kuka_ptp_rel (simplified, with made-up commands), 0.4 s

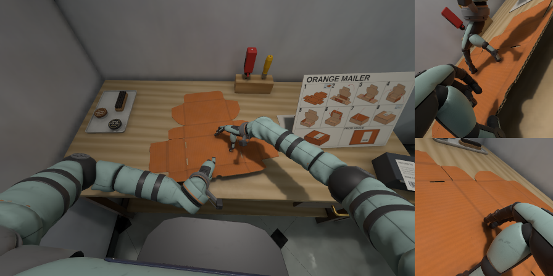R joints 46 24 -53 63 91 -44 0, 509 -23 15, -21 31 -93, 75 66 5, 81, tips 13 -7 102, 18 89 104, 3 90 105. L joints 44 31 -89 113 16 -96 123, 354 23 38, 23 -5 -97, -95 20 -24, 25, tips 15 -13 90, 13 -66 91, 5 -37 63. Torso joints 288. Base. Head 5 52. Camera 102 6 654, 55 6 -83, 9 -100 -1

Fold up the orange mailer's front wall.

R: PTP_REL {A1 -0.07, A2 0.24, A3 -0.09, A4 0.55, A5 -0.28, A6 0.05, A7 0.45}
R: GRIP(69.7)
L: PTP_REL {A1 -1.92, A2 -2.19, A3 -0.41, A4 -0.28, A5 4.57, A6 -2.06, A7 -0.53}
L: GRIP(21.4)
L: SET_thumb({thumb_x 1.0, thumb_y 0.7, thumb_z 0.0})
